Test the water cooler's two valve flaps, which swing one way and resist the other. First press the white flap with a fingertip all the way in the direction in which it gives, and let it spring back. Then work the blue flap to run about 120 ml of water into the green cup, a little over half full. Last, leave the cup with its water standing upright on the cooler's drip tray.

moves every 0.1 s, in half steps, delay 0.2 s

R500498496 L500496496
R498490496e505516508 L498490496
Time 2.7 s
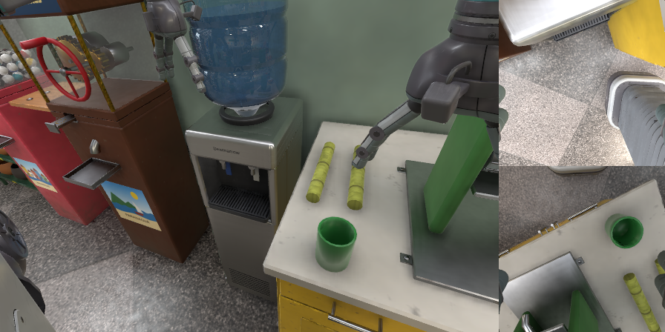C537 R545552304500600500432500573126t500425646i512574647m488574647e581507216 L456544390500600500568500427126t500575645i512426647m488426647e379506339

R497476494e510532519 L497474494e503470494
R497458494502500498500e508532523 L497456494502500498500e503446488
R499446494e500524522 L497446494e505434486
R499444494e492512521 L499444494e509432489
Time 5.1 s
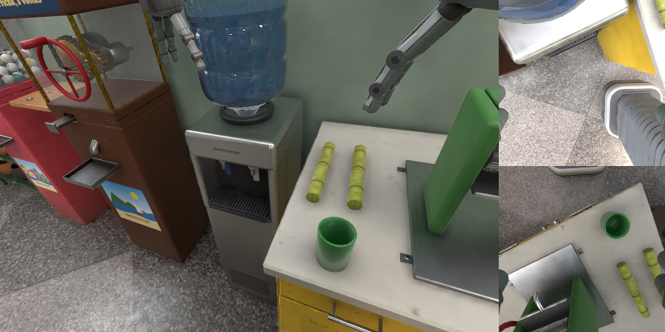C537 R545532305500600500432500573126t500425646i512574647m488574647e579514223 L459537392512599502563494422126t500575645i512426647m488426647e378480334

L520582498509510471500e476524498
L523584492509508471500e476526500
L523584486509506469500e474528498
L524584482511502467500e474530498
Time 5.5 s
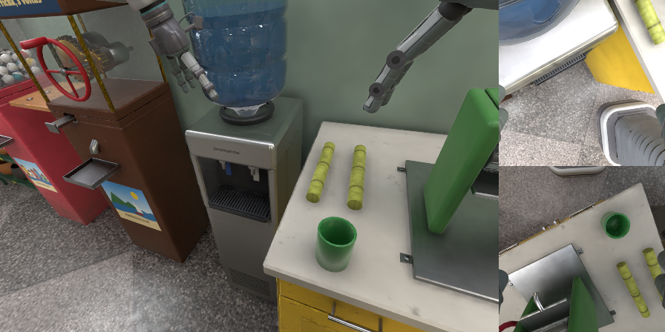C537 R545532305500600500432500573126t500425646i512574647m488574647e579514223 L465554393531595506555487417126t500575645i512426647m488426647e373484332

L522580478513500467500e476532498
L520572474513496467500e478532498
L517568469513492469500e476536498
L515564469514488471500e478538498
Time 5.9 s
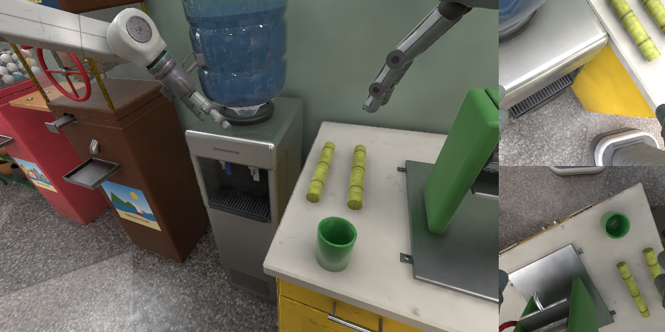C537 R545532305500600500432500573126t500425646i512574647m488574647e579514223 L470572390553584512550481415126t500575645i512426647m488426647e367489332

L509556467514486475500e480536498
L503552464514484479500e482536498
L501542466513482483500
L495540465511480485500
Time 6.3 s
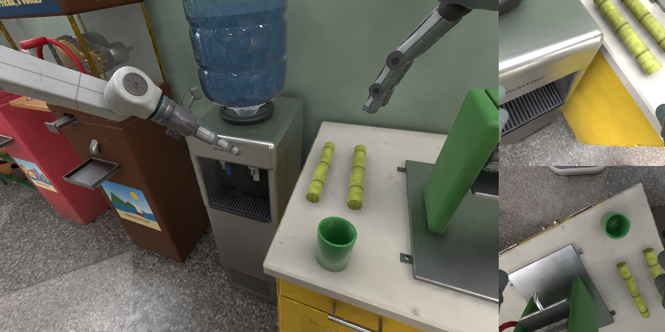C537 R545532305500600500432500573126t500425646i512574647m488574647e579514223 L473586383566571524553478418126t500575645i512426647m488426647e362496331

L491534467511480489500e488530499
L487528467511482493500e486528497
L485526469508482497500e490526499
L486518473506484499500e496520502
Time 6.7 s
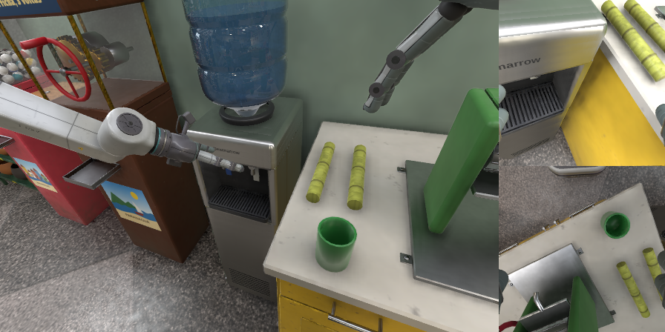C537 R545532305500600500432500573126t500425646i512574647m488574647e579514223 L472594377568562539562479424126t500575645i512426647m488426647e359502330

L486518477504486500500e500516504
L488512481504488500500e498514502
L491506485504492500500e500512502
L495502490e496508500
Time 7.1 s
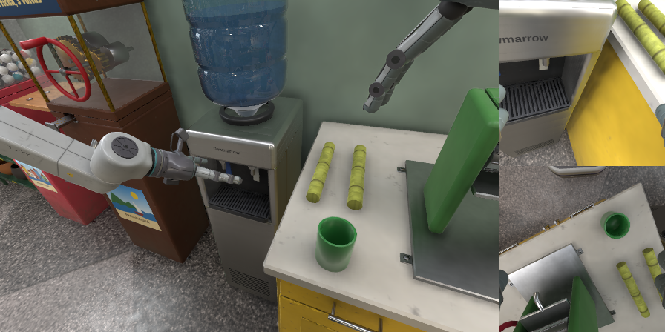C537 R545532304500600500432500573126t500425646i512574647m488574647e579514223 L469599372564559548569482430126t500575645i512426647m488426647e357506330

hold
hold
hold
hold
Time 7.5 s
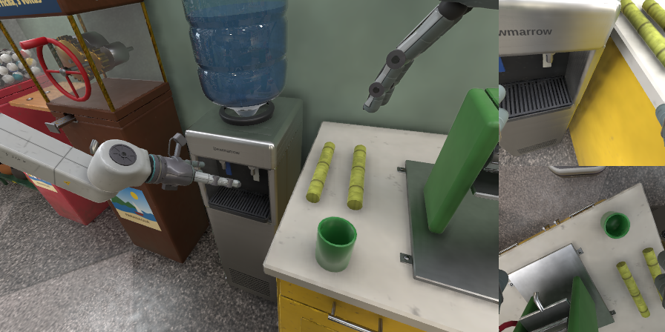C537 R545532305500600500432500573126t500425646i512574647m488574647e579514223 L468600371563559551571482432126t500575645i512426647m488426647e357508330

L500496496
L501494494
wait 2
L498496498
hold
L500500498
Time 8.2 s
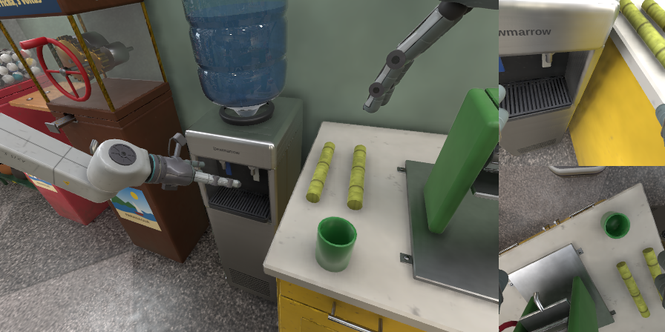C537 R545532304500600500432500573126t500425646i512574647m488574647e579514223 L468600371563559551571482432126t500575645i512426647m488426647e357507329

L504508500502502498500
L506522504504504494500
L511542511507508489500
L515562515509512485500
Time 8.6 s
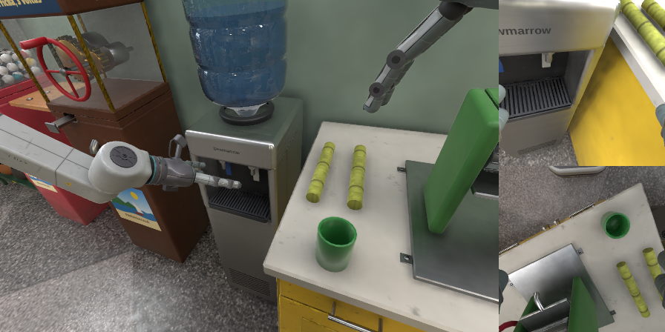C537 R545532304500600500432500573126t500425646i512574647m488574647e579514223 L468601371564558551570483431126t500575645i512426647m488426647e357508330

L520582520512514481500
L524594524514518477500
L528596526516520475500
L534584529516520475500
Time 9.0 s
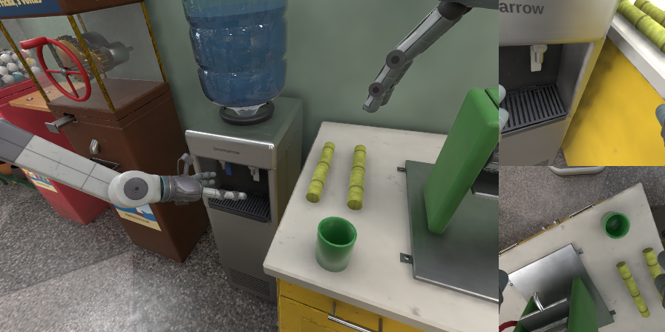C537 R545532305500600500432500573126t500425646i512574647m488574647e579514223 L472616375575545549562480424126t500575645i512426647m488426647e360522335

L539568531516520475500
L543554534516520475500
L549542538516520475500
L549532540516518479500
